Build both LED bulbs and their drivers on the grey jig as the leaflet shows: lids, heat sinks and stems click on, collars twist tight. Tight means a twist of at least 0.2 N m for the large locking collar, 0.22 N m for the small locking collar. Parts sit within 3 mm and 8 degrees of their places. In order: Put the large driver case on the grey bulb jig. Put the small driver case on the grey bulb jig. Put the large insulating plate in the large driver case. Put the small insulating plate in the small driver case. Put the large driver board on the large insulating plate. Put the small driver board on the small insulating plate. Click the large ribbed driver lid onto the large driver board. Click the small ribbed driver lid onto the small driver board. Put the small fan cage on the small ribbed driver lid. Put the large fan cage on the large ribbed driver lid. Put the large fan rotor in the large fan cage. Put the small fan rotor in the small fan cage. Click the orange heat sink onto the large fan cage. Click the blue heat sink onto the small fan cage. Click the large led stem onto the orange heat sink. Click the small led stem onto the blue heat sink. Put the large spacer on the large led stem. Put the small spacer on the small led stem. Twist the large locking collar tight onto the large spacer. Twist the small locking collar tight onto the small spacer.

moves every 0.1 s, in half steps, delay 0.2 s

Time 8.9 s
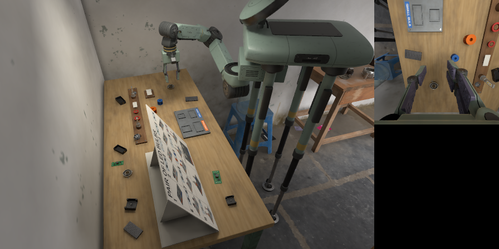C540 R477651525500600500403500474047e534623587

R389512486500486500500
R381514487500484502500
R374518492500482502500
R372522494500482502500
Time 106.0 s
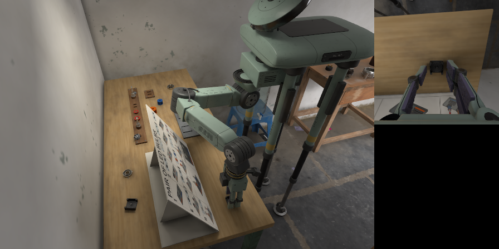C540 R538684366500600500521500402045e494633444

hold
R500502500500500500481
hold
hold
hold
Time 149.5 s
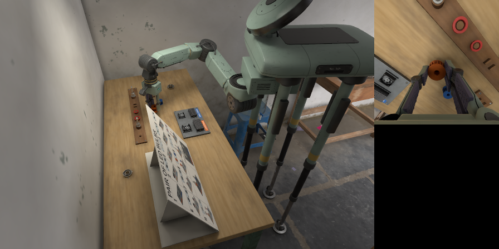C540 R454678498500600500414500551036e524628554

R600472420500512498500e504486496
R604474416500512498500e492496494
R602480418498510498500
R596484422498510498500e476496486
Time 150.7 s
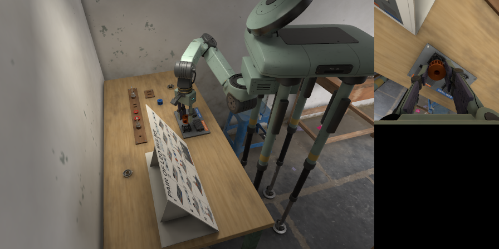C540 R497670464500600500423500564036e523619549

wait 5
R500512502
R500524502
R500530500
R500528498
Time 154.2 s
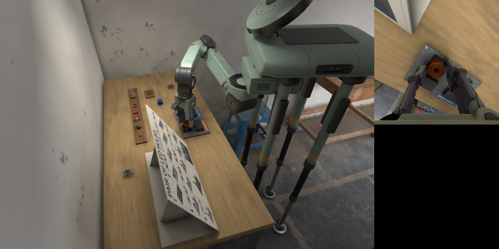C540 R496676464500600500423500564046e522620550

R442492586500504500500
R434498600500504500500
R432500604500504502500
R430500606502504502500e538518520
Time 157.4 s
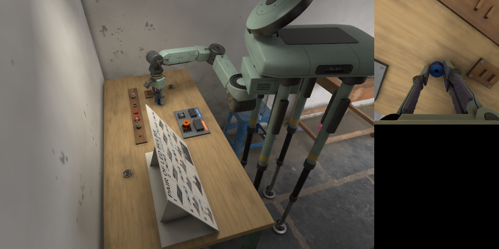C540 R458684522500600500429500570030e538638562

hold
hold
hold
hold
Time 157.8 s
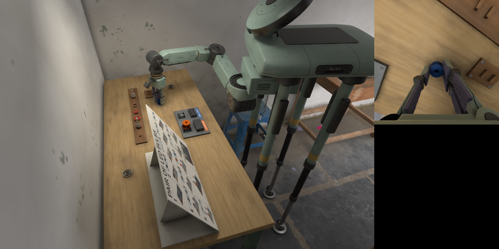C540 R458684522500600500429500570029e538638562

R502482496500502500500
R510464490500504500500
R532452468500506500500
R556450444500510500500
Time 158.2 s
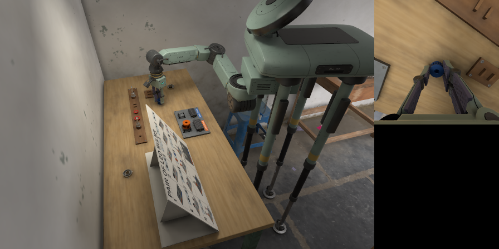C540 R458682521500600500429500571029e538637562

R574454422500512500500
R584462414498514498500
R588470408498514498500
R586476412498512498500
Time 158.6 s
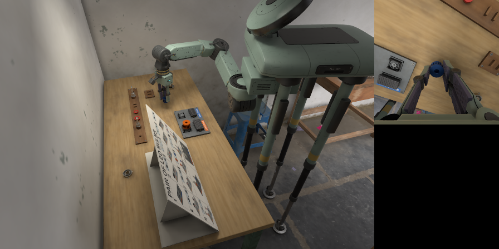C540 R470672509499600501434499575029e541630561

R574486426498510498500
R556496442498508498500
R534508464498506498500
R514516484
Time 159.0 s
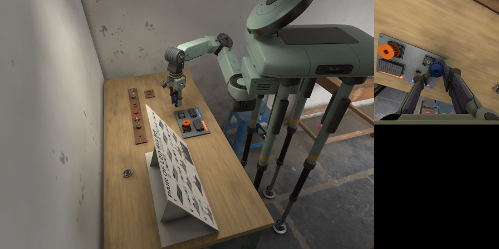C540 R486668493499600501441499581029e545623560

R502514496
R500508500
R500504500
hold
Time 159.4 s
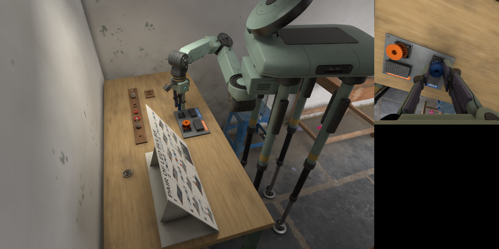C540 R489671489500600500442500582029e545622559

hold
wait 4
R500512500
R500522500
R500528500
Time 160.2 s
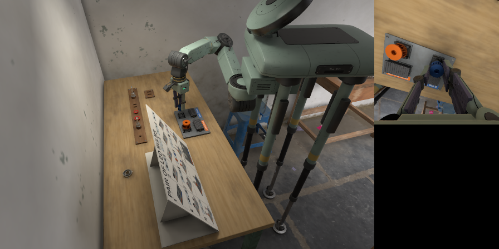C540 R489671489500600500442500582029e545622559

R500526500
R500520500
R500516500
R500512500
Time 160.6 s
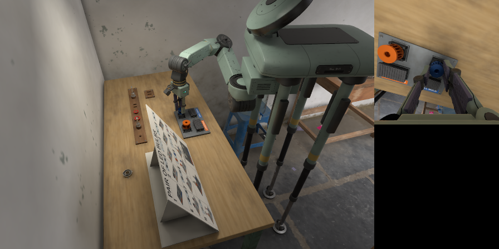C540 R489677489500600500442500582029e545624560

R500512500
R500512500
R500514500
R500518500
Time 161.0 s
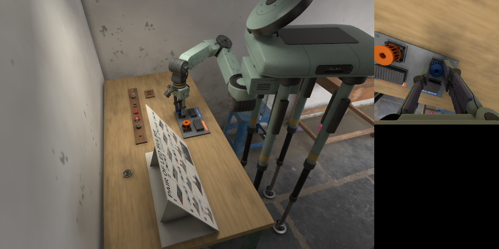C540 R489679489500600500442500582029e545625560

R500522500
hold
hold
hold
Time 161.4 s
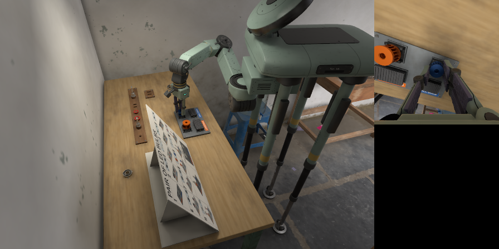C540 R489679489499600500442500582029e545626561

R500510500
R500504500
R500500500
R500496500500500500511
hold
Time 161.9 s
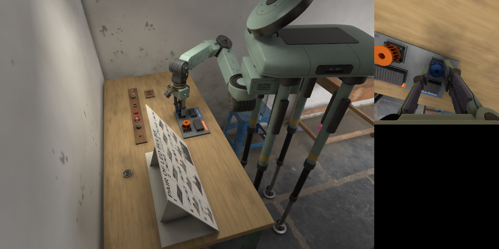C540 R489680489500600500442500582029e545626561

hold
hold
hold
hold
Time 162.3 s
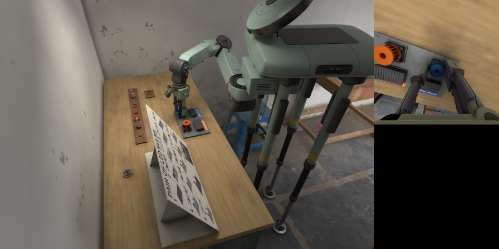C540 R489679489500600500442500582038e545626560

R500482500
R496462504
R474454518500504500500
R446458534500508498492
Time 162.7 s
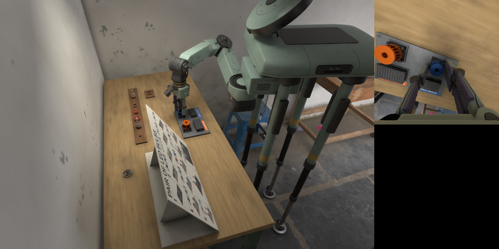C540 R489677489499600500442500582040e545625560

R416464552500512498500
R400470564502514500500
R392476570502514502500
R390480572502514502500
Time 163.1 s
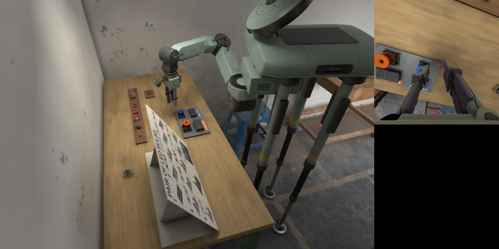C540 R479669496500600499446501584033e542622559

R388482572500516500500
R386484574500516502500
R386486574502516502500
R388490574502514502500
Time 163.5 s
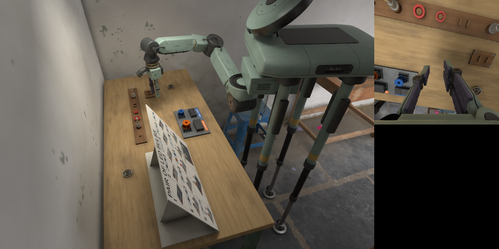C540 R454664512501600499457502590032e533622555

R386492572502514502500
R392494568502514502500
R406498560502514502500
R426504548502510502500
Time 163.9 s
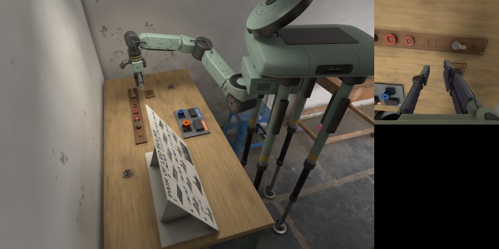C540 R431661527501600499466502594032e518623548

R456512528
R478516512504502504500
R492514504
R498508502
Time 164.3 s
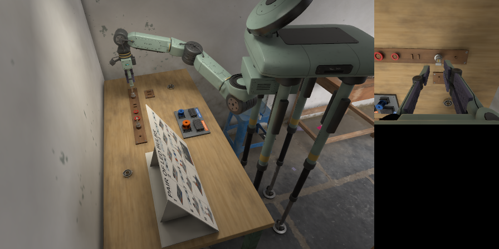C540 R418662535501600499472501596032e505625540

R500504500500500500500
hold
hold
hold
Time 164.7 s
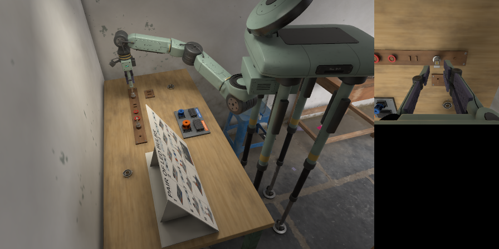C540 R418664536500600500472500596032e505626540

hold
R498514500
R498532500
R498554500500502500500
R500568500
R500560500
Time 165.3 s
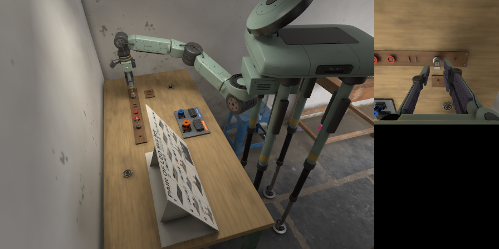C540 R418667536500600500472500596032e505627541

R500544500
R500524500
R500516500
R500508500
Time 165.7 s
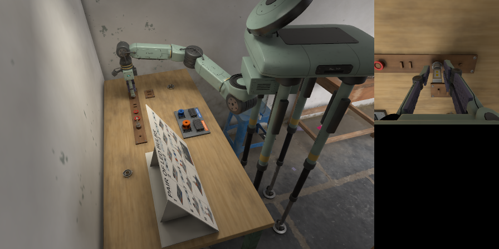C540 R417678536500600500473500596032e506632544

hold
R500502500
R500500500500500500477
hold
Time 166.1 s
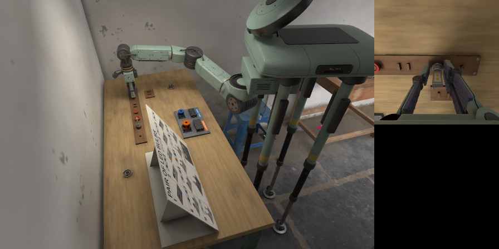C540 R417681536500600500473500596032e506633544

hold
hold
hold
hold
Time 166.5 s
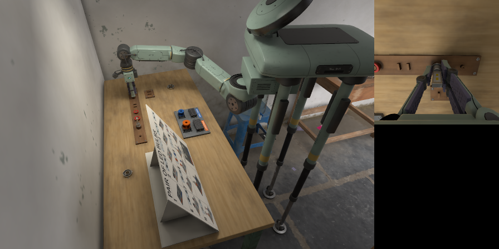C540 R418681536500600500473500596018e506633544

hold
hold
hold
hold
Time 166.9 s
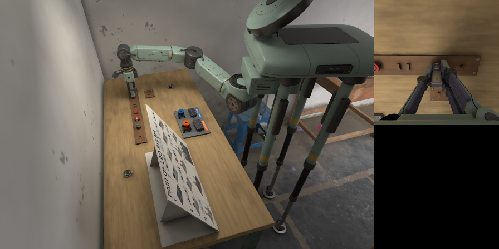C540 R418681536500600500473500596017e506633544

R500484500
R502470498
R520460482
R542460462
